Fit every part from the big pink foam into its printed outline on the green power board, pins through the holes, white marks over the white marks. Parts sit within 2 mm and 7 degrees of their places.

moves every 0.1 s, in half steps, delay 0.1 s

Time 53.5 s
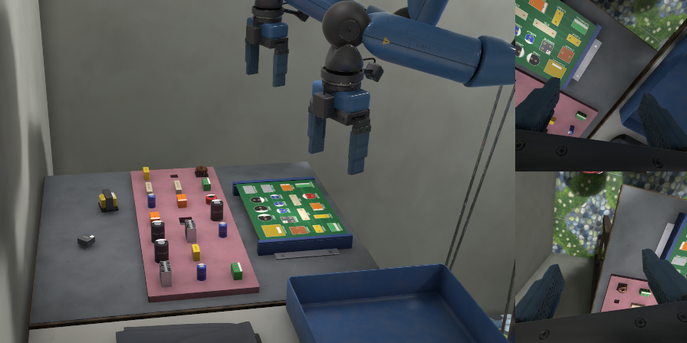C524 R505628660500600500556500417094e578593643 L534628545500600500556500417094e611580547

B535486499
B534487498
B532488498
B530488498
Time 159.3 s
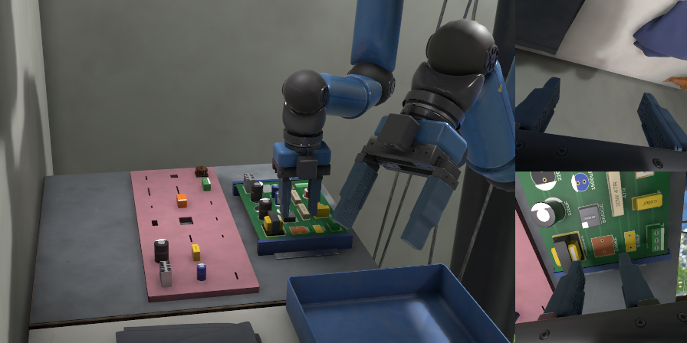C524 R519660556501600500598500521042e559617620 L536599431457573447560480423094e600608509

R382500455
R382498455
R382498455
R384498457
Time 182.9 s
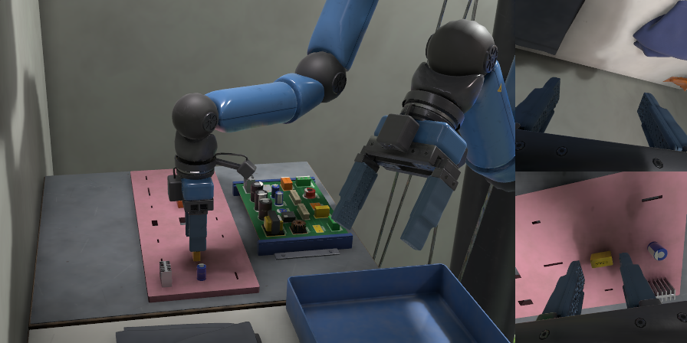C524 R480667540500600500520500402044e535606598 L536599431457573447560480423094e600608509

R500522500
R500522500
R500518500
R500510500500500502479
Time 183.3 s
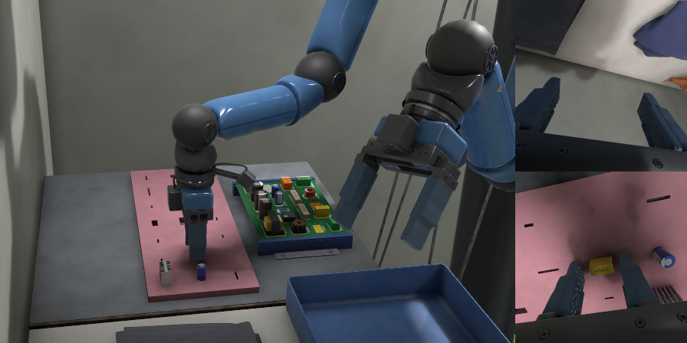C524 R479671540500600500520500402044e534606597 L536599431457573447560480423094e600608509

hold
hold
hold
hold
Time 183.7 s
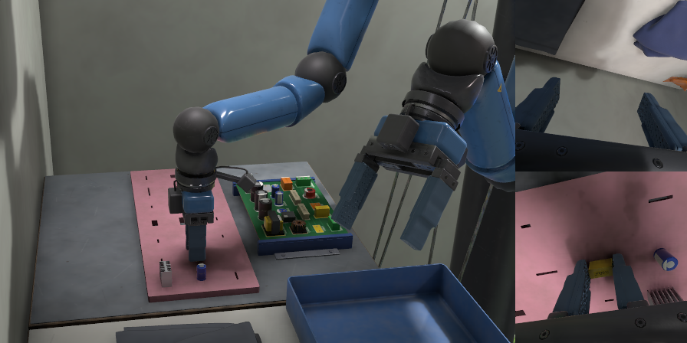C524 R480671540500600500520500402026e535606598 L536599431457573447560480423094e600608509

R500500500
R500498500
R500488500500500500496
R502476500
R512456504
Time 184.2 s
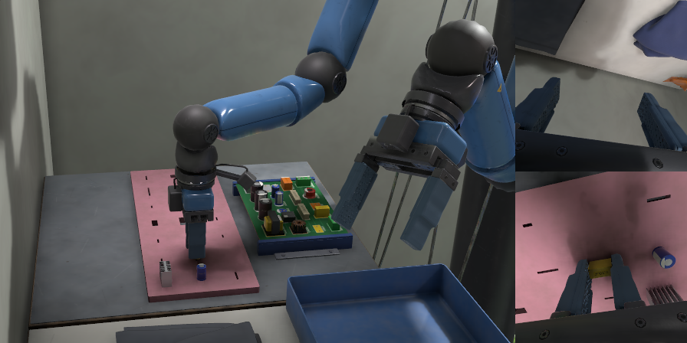C524 R480669540499600500520500402026e535606598 L536599431457573447560480423094e600608509

R524440509
R543444520
R565460529
R587478537
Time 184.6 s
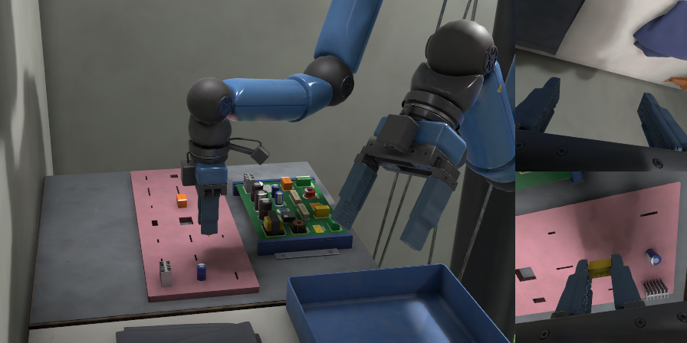C524 R489657544499600500520500402026e542610603 L536600431457573447560480423094e600608509

R604492544
R612500546
R614502549
R612502548
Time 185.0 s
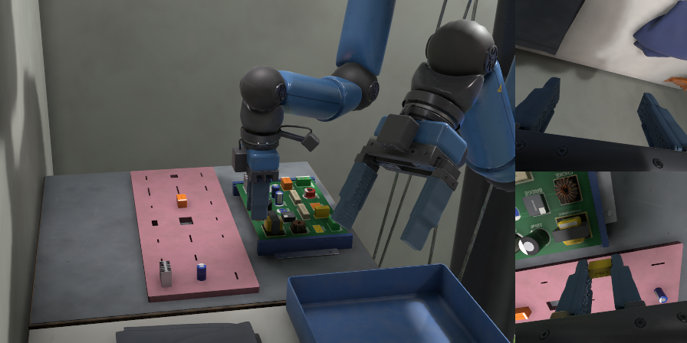C524 R512656553499600500520500402026e557616618 L536599431457573447560480423094e600608509

R604502544500498498500
R587510537
R569518531
R547530520
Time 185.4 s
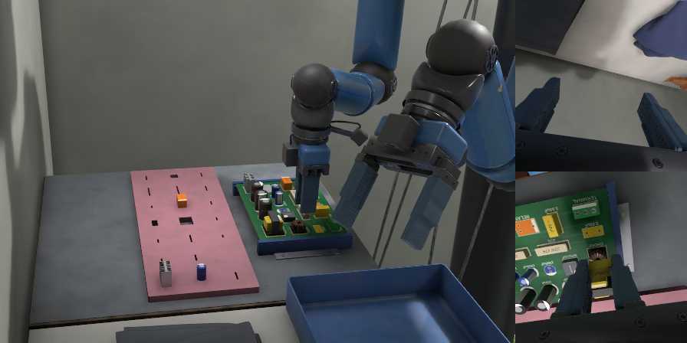C524 R532658562499600500521500402026e566617632 L536599431457573447560480423094e600608509

R528538511
R512534504
R502522500
R500510500
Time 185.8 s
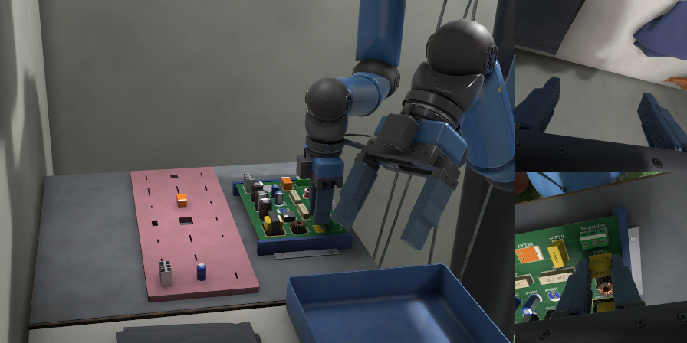C524 R535665563500600500521500402026e568617636 L536599431457573447560480423094e600608509

hold
hold
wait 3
R500504502
R500508502
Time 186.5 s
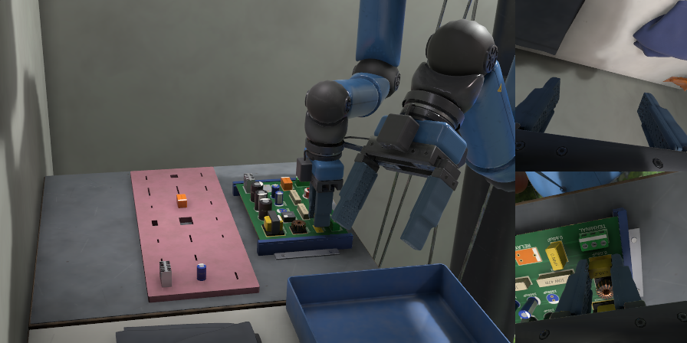C524 R535666563500600500521500402026e568617636 L536599431457573447560480423094e600608509

R500510500
R500508500
R500506500
hold
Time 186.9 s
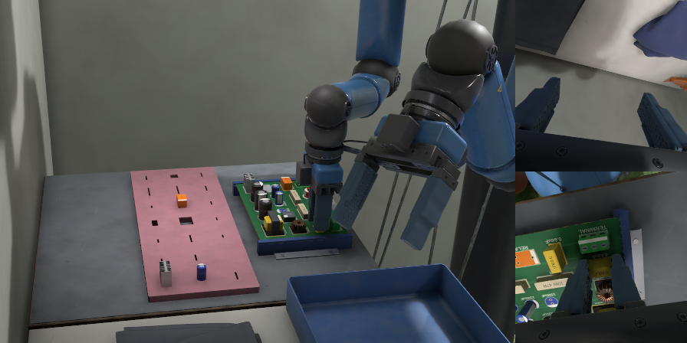C524 R535668563500600500521500402026e568617636 L536599431457573447560480423094e600608509

hold
R500500500500500500510
R500500500500500500507
hold
hold
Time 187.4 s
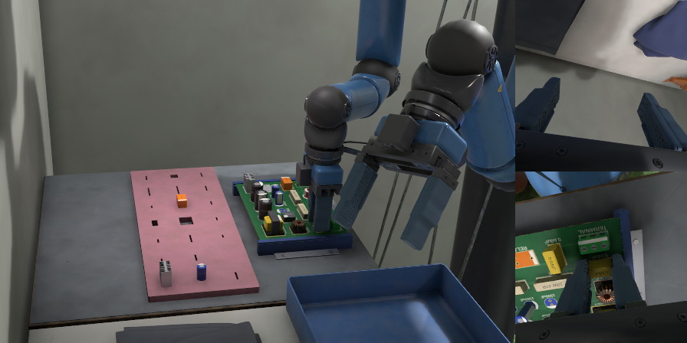C524 R535668563500600500521500402036e568617636 L536599431457573447560480423094e600608509

R500498500
R500490500
R500478500
R500466500
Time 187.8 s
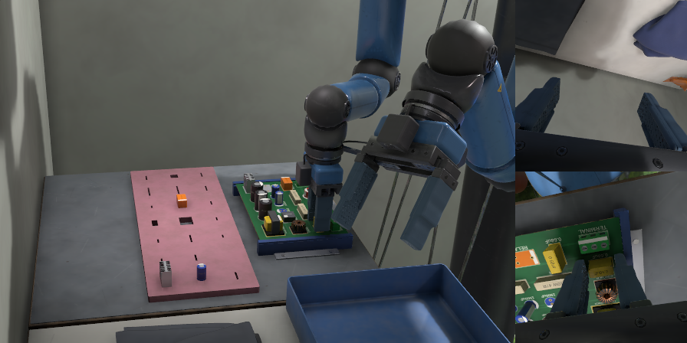C524 R535666563500600500521500402033e568617636 L536599431457573447560480423094e600608509

R496460498
R484472487
R469488475
R452496460
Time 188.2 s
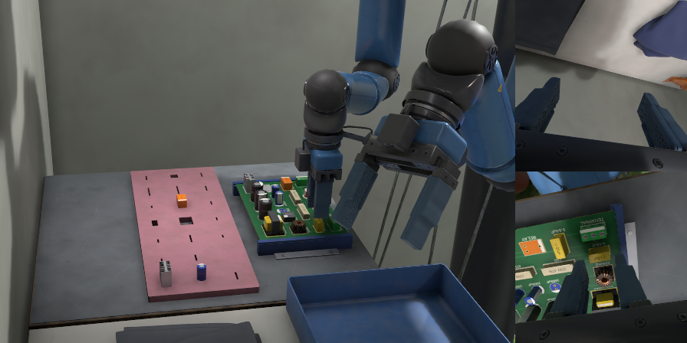C524 R533660562500600500521500402033e566617631 L536599431457573447560480423094e600608509

R434498447
R418500437
R409500428500502500500
R405498426
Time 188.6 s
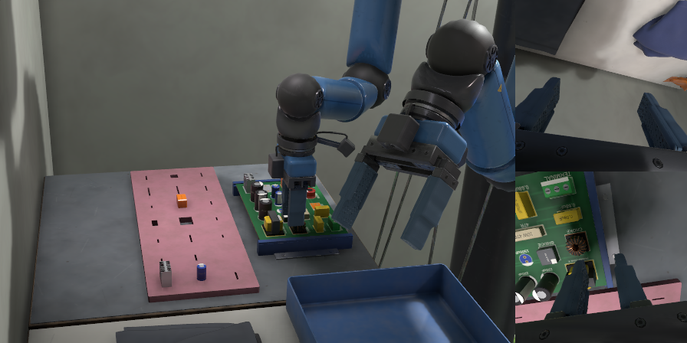C524 R517660549500600500521500402033e555616614 L536599431457573447560480423094e600608509

R405498426
R407500426
R413500431
R424508441
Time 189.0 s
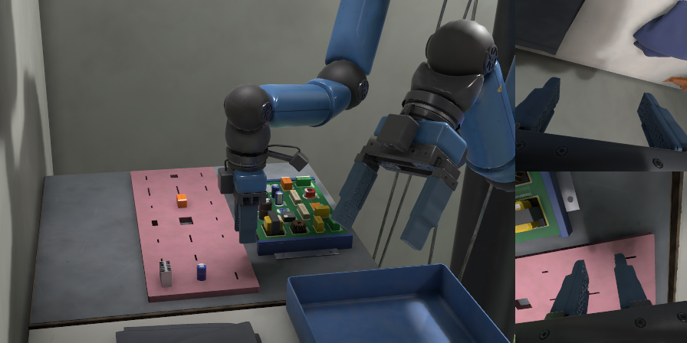C524 R496660533501600500520500402033e540607595 L536599431457573447560480423094e600608509

R440518452
R459520466
R475518479
hold
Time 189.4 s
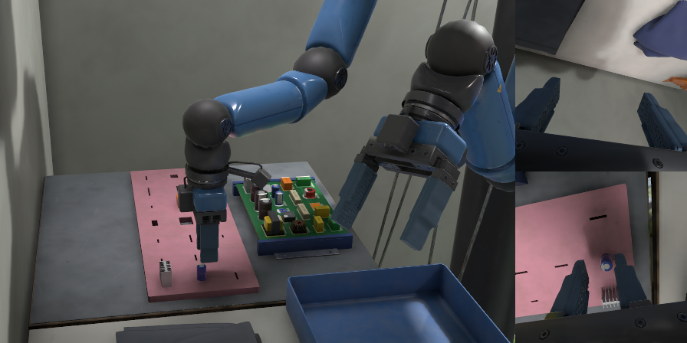C524 R484663523500600500520500402033e532599586 L536600431457573447560480423094e600608509

R498502498
hold
hold
R500508500
